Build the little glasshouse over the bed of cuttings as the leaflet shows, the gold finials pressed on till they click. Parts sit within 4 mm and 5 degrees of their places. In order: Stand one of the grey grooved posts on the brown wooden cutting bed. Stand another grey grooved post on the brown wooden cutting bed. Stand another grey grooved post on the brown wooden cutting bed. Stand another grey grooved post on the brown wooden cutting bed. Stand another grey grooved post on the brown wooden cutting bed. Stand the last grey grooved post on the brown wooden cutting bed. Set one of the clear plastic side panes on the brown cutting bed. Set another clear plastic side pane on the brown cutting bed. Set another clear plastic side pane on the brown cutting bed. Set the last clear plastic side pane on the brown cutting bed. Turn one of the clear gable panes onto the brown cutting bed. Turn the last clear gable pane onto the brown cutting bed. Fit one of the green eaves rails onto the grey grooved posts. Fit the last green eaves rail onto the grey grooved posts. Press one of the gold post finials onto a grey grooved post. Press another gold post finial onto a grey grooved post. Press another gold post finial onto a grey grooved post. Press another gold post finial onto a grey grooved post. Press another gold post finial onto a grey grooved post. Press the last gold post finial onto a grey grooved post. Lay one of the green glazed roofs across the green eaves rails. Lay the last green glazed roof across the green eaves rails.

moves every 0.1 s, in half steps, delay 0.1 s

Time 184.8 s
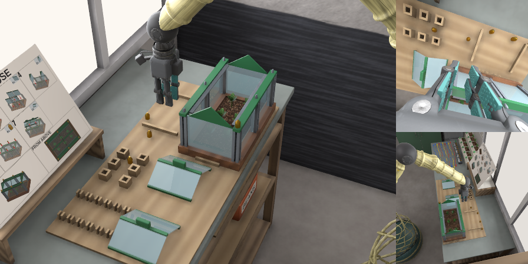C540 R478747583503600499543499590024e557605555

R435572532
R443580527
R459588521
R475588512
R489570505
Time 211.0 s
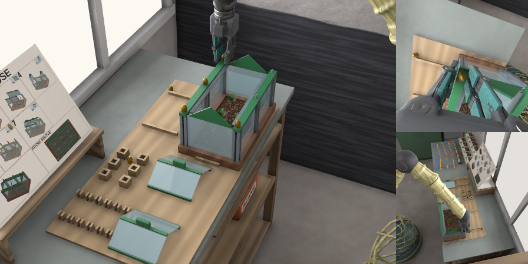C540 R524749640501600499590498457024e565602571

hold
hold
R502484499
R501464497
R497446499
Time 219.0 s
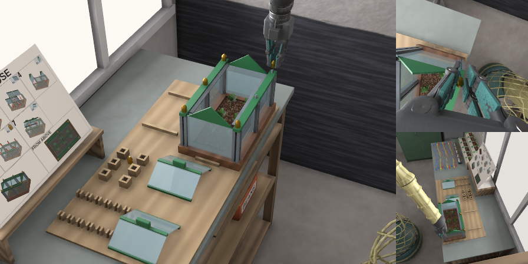C540 R564743625501600499591499458015e589582569

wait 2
R499502498
R499506498
R500508500499500498500
R500510500
R500510500
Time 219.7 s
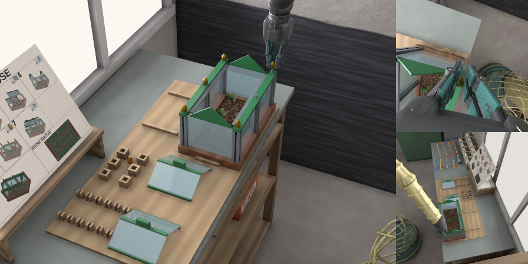C540 R564745625501600498591498458015e588583570

R502510499
R501508497
R501508497
R499510498
R500510500
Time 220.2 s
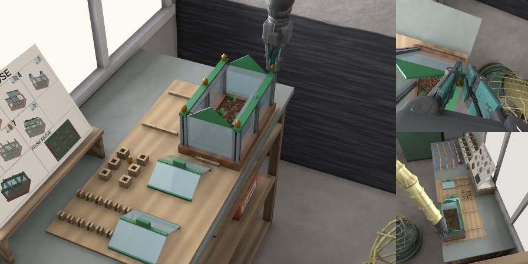C540 R564747625502600498591498458015e586584572

R500508500
R502508499
R500512500
R500514500502500499500
R500518500
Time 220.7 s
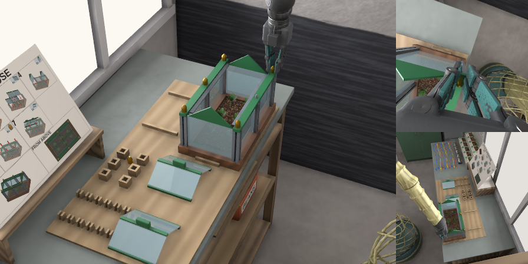C540 R564748625501600498591498458015e586585573

R500500500500500500500
R500500500
hold
hold
hold
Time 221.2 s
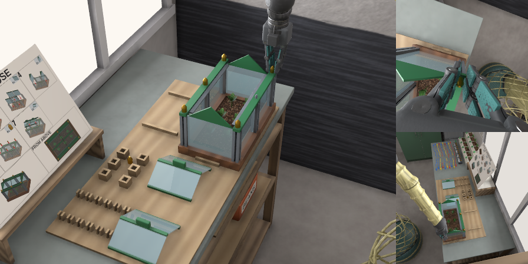C540 R564749625501600498591498458015e586585573

hold
R500500500500500500510
R501500497502500499500
R501500497
hold
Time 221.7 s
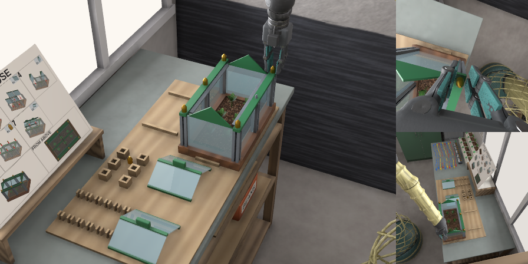C540 R564749625501600498591498458025e586585573

hold
hold
hold
R500496500
R500480500
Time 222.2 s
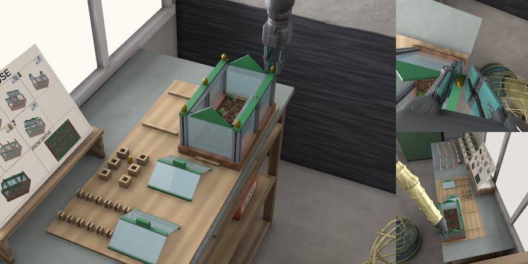C540 R564749625502600498591498458025e586585572

R499460498
R495438493
R487426487
R459438472
R431460455
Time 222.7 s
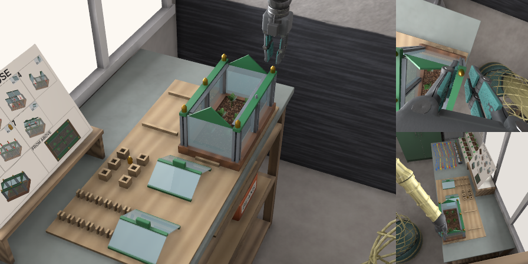C540 R562737624501600499591498458025e590580562

R410486445
R405500442
R405508439
R405512439
R403514440
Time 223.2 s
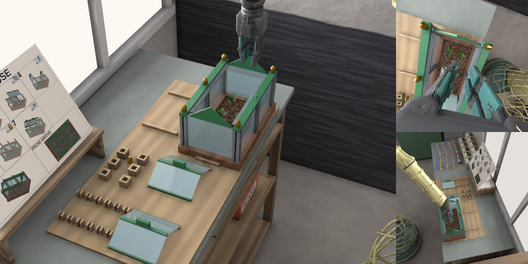C540 R540732610502600499591497458025e580583544

R403514440
R403512440
R405512439499500503500
R405512439
R405512439
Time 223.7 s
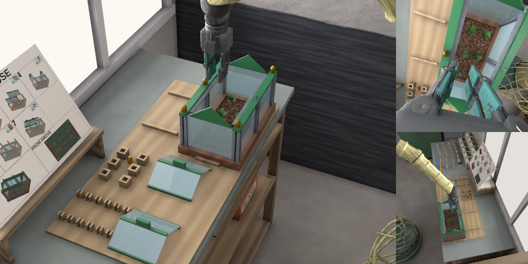C540 R514735594502600499590498458025e568591530

R403512440
R403514440
R403514440
R406514440
R406518440
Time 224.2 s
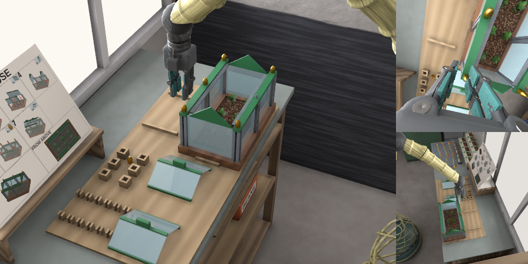C540 R488739578502600500590498457025e557603519

R406522440
R406528440
R408534444
R412544446
R417556450
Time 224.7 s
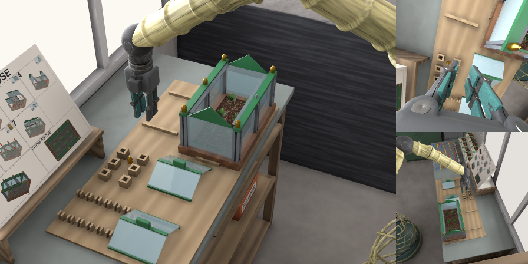C540 R463745562503600500590498457025e546619512

R430572458
R447588468
R470598481e465574502
R488600493e472566505
R497580499e480550506
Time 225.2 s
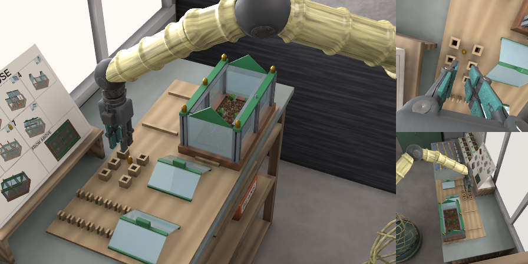C540 R446766552503600500590497457025e535640510

R502554503
R502526503
hold
R500498500
hold
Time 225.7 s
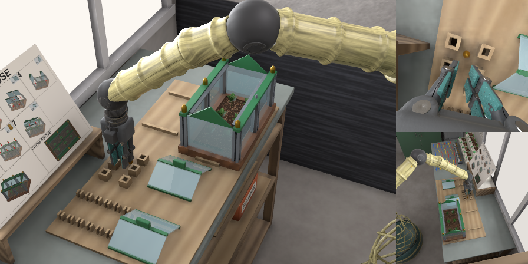C540 R446779552502600500590498457025e532648511

R500500500500500500475
hold
hold
hold
R500500500
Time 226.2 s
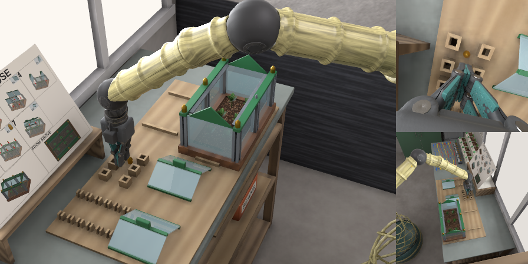C540 R446779552502600500590498457000e532648511

R500510500
R501524502499500503500
R501532502
R501532502
R500526500
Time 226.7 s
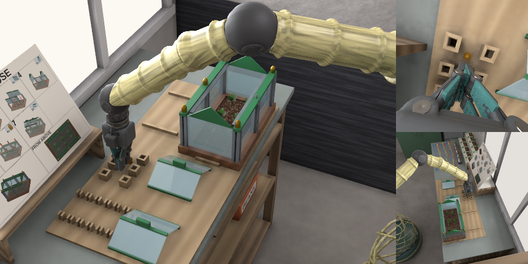C540 R446784552501600500590499457000e531650512

R500518500
R503508505
R506502513
R510498522
R514498527
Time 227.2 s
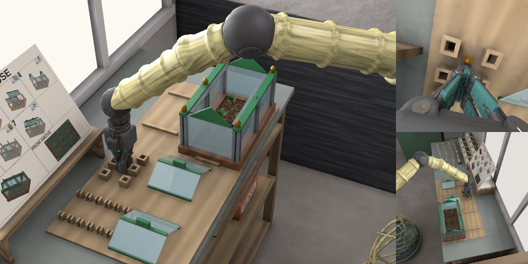C540 R447787554501600500590499457000e530653514

R517498532
R518500536
R518500541
R517498539
R515498533
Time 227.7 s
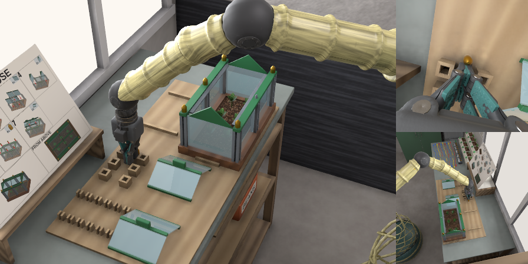C540 R451788564500600499591499457000e530650520

R513500523
R505500507
R498498497
hold
R501500497
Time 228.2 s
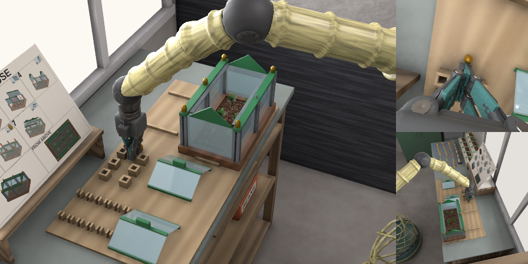C540 R453787567501600499591499458000e530649523

hold
hold
R500480500
R500458500
R501430502
R505414507500500500525
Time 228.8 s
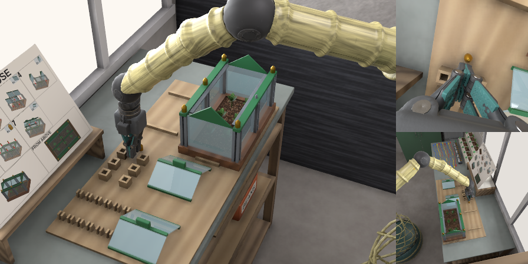C540 R453783567501600499591499457000e531646522

R512426521e519452496
R518454534501500497500
R516502535
R512538528
R507552514
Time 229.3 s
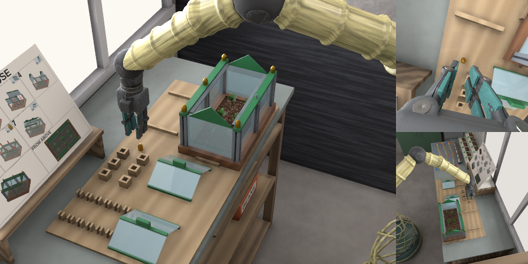C540 R456769573501600500590499457025e535637523

R503544505
R502522499
R502506499
hold
hold
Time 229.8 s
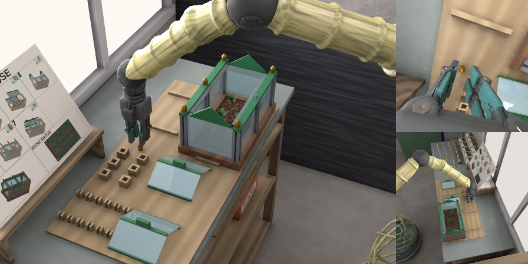C540 R457778575501600500590499457025e532642525

R501512497
R501524497
R502532499
R500532500
R502528499
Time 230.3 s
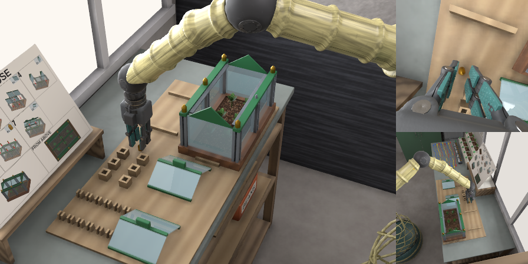C540 R457783575502600500590499457025e531645526

R501518497
R499508498
hold
hold
R500498500498500501475
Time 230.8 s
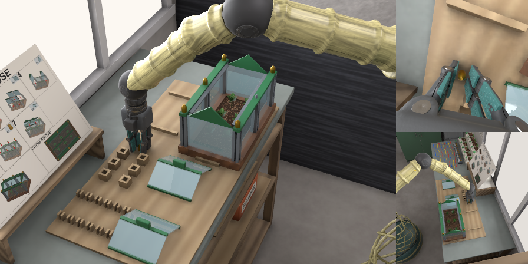C540 R457788575501600500590499457025e530648527

hold
hold
hold
hold
hold
